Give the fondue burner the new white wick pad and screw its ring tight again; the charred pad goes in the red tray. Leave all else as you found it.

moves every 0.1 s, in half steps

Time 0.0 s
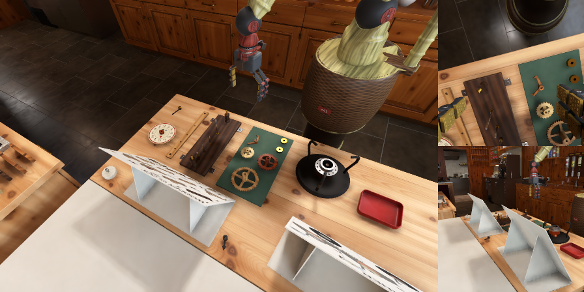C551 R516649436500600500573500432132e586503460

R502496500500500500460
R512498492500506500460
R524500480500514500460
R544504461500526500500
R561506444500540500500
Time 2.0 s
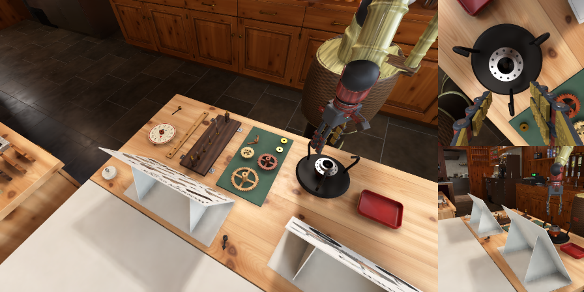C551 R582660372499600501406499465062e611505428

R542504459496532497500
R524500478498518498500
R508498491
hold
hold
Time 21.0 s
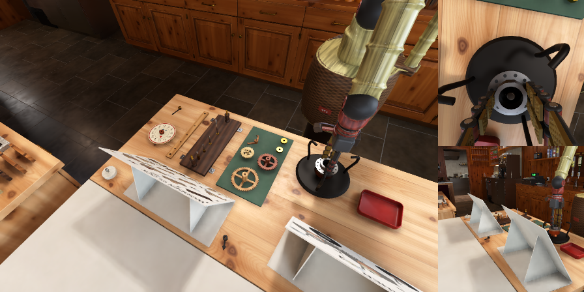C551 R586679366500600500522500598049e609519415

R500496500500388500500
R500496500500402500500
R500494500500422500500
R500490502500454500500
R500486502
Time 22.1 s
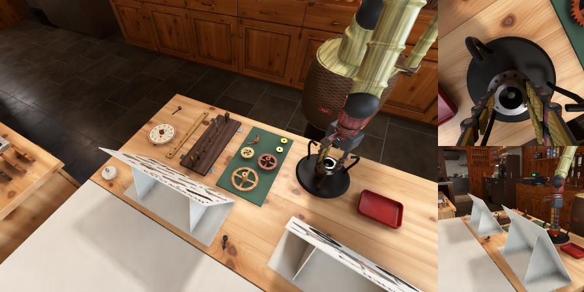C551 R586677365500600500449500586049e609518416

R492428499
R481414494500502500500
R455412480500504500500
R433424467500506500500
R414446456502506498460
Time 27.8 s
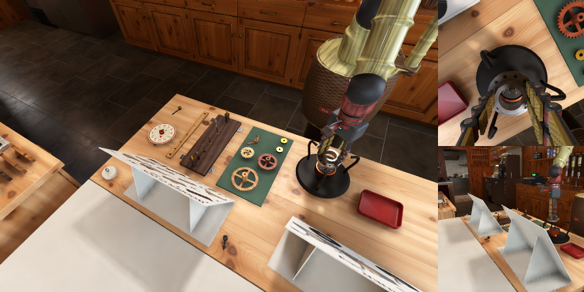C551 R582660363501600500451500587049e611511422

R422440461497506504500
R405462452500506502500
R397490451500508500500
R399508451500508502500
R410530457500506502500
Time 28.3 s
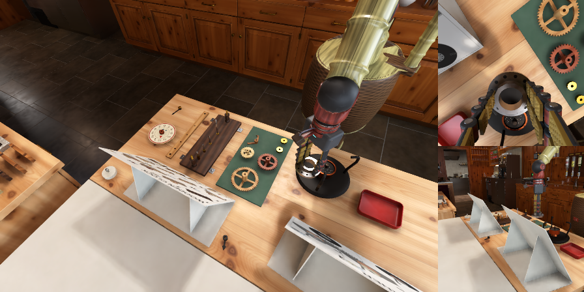C551 R557656350501600501456500590049e601515418

R425550464498506502500
R453574479498506502500
R479592492497506504500
R496604501497506504500
R502606502
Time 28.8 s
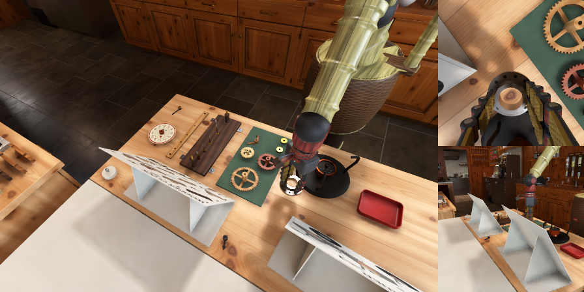C551 R549678345500600500461500592049e591531408

R502594502498504502500
R504578503500504500500
R502552502
R504534503498502500513
R501514504498500502500
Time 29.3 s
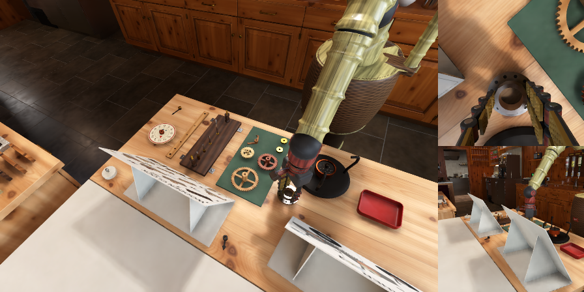C551 R549694345500600500463500593049e587543402

hold
hold
hold
hold
hold
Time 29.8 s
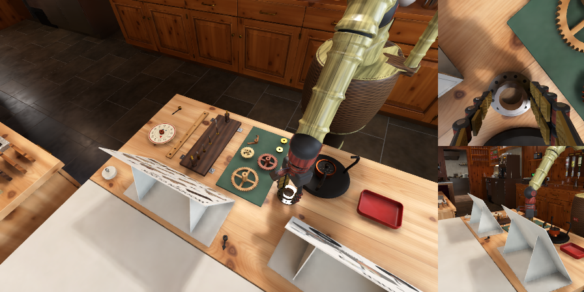C551 R549694345500600500463500593063e587543402

R502496502
hold
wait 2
R500480502
R500462502500500500469
R500436502
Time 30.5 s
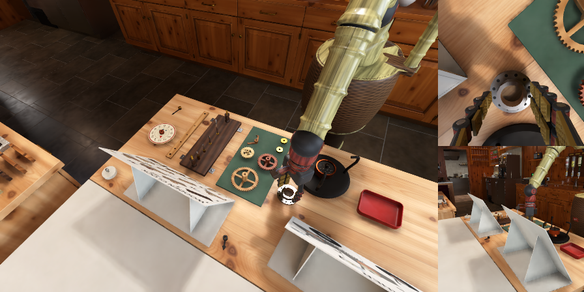C551 R549690345499600500463500593063e587541403

R501420504500498500500
R502400502500494500500
R501390504500492498500
R507390507500492498500
R514396511500494498500
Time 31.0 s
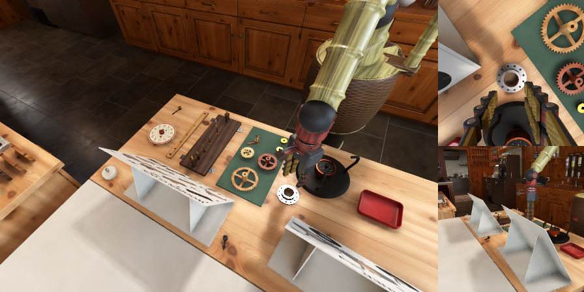C551 R550665346500600499458501591040e593525411

R535416521502494500500
R555436530502494500500
R579466545502492498500
R590486551500492498500
R596508556500492498500
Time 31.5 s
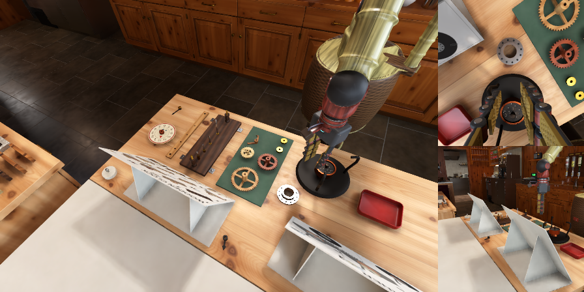C551 R567655355499600499453500588032e604512421

R592520551500492498500
R579524545
R561522533500496498500
R546518527
R535514523500498500500
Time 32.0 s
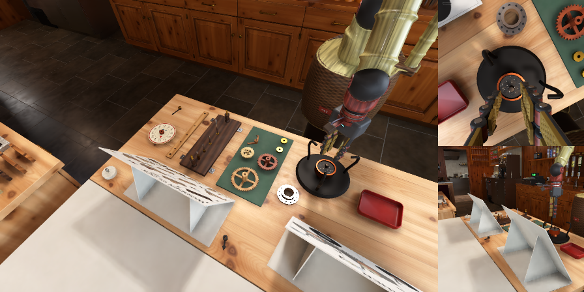C551 R584661364500600499449500586032e612509425

R523508516500498500500
R514504511
hold
hold
hold
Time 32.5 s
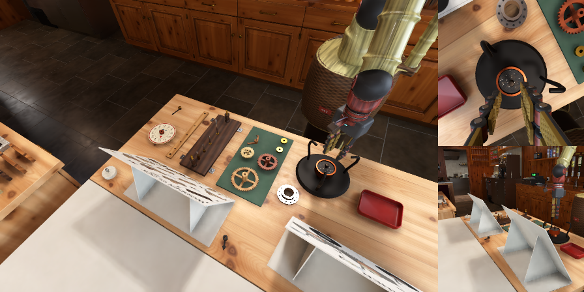C551 R586662365500600500448500586032e614509425

hold
R500512502
R500528502500500498500
R502552502
R500562500
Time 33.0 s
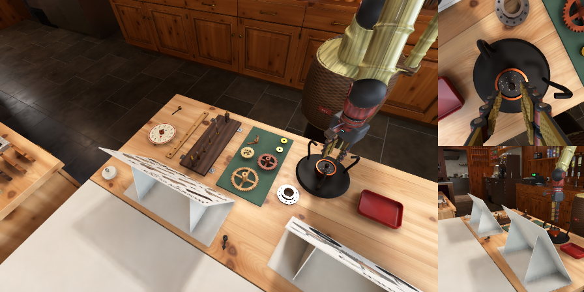C551 R587670365501600500448500586032e612513421

R502564502
R500552502
R499538504
R499524504
R501510504
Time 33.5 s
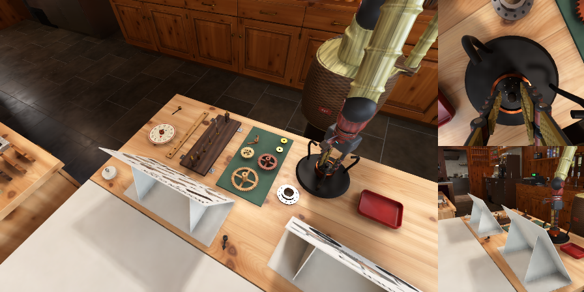C551 R586681365501600500448500586032e608521414

hold
hold
R500496502500500500469
hold
hold
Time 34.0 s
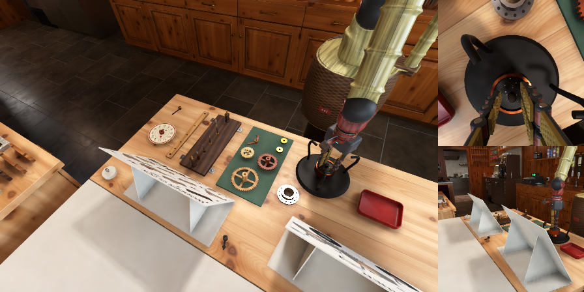C551 R587682365501600500448500586032e608521414

hold
hold
hold
hold
hold
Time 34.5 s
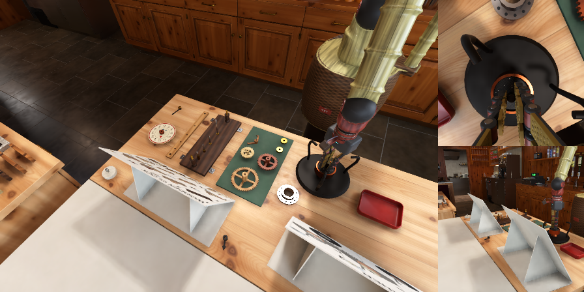C551 R587682365501600500448500586012e608521414

hold
hold
hold
R500486502
R500474502
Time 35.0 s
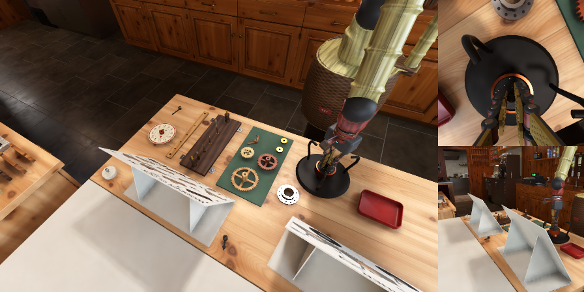C551 R587680365500600500448500586011e608521414

R500454502
R502440502500498500500
R507420495500494500500
R519408485500490500500
R537410464500488500500
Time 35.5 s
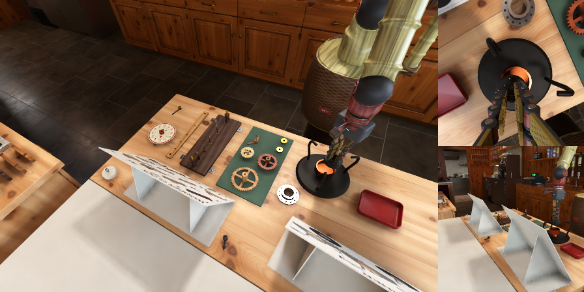C551 R589663363500600499444500583011e613511422

R556426449502486500500
R569452433502486498500
R576474426500486498500
R579494425498484498500
R578508427498484498500
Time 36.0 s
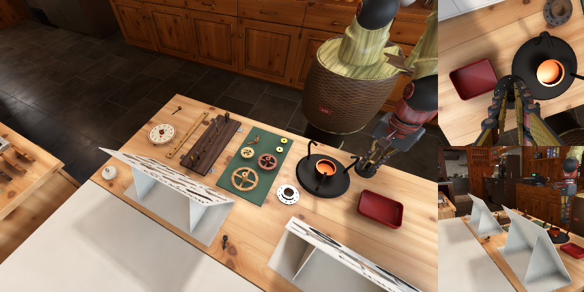C551 R607655345500600501434499575011e623509419

R576524430498484498500
R571540434498486500500
R563560442498486500500
R554574451498486498500
R536584468498488498500
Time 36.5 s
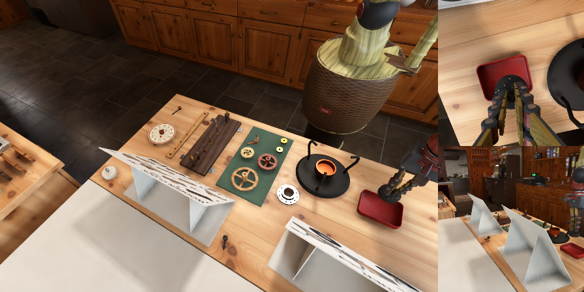C551 R624669329500600502425499566011e630521403

R519584483496490499500
R509568497496494499500
R502546502496496499500
R499522504498498500500
hold
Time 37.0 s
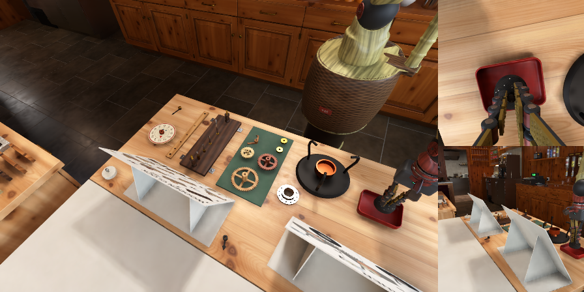C551 R625682328500600500422500563011e631531395

hold
hold
R500508502
R500520502
R500530502
R500530500
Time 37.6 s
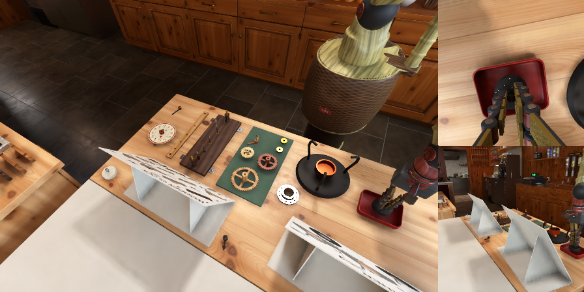C551 R625687328500600500422500563011e630534393

R500524502
R499518504500500500521
hold
R500500502
hold
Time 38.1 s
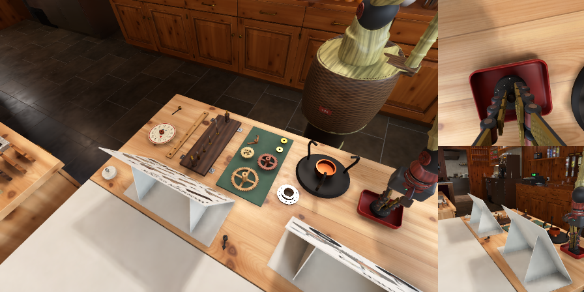C551 R625691328500600501422500563016e630537391

hold
hold
hold
hold
R499492504
R499476504
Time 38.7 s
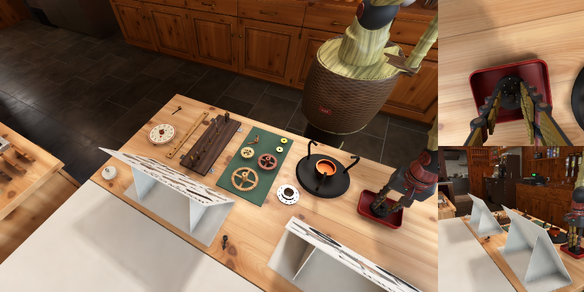C551 R625691328500600501422500563032e630537391

R499456504
R493426507498506500500
R483408515500512500500
R465398524500516500500
R449404535502518500500
